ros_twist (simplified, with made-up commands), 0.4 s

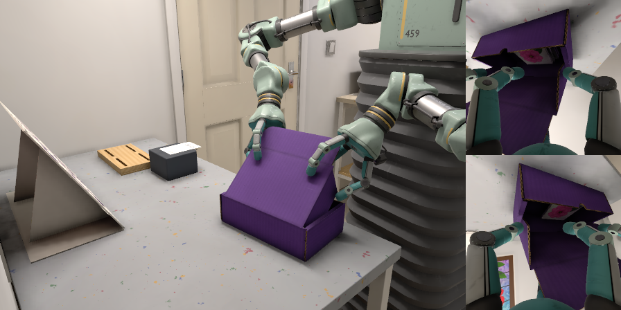R 439 -154 124, 44 53 -72, -25 85 47, 73, tips 0 -44 146, 38 22 147, -39 23 147. L 392 1 123, 67 -18 -72, -29 84 -47, 73, tips 0 44 146, 38 -22 147, -40 -23 146. Base. Camera 866 495 416, -44 -83 -33, -88 48 -3

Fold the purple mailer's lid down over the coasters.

right_twist: {linear: {x: 0.017, y: -0.030, z: 0.005}, angular: {x: -0.52, y: -0.04, z: 0.25}}
right_gripper: {position: 0.070}
right_thumb: {thumb_x: 0.000, thumb_y: 0.000, thumb_z: 0.000}
right_index: {index_x: 0.000, index_y: 0.000, index_z: 0.000}
right_middle: {middle_x: 0.003, middle_y: -0.001, middle_z: 0.001}
left_twist: {linear: {x: -0.004, y: 0.036, z: 0.005}, angular: {x: 0.46, y: 0.28, z: -0.24}}
left_gripper: {position: 0.070}
left_thumb: {thumb_x: 0.000, thumb_y: 0.000, thumb_z: 0.000}
left_index: {index_x: 0.000, index_y: 0.000, index_z: 0.000}
left_middle: {middle_x: 0.002, middle_y: 0.001, middle_z: 0.001}
cmd_vel: {linear: {x: 0.000, y: 0.000}, angular: {z: 0.000}}
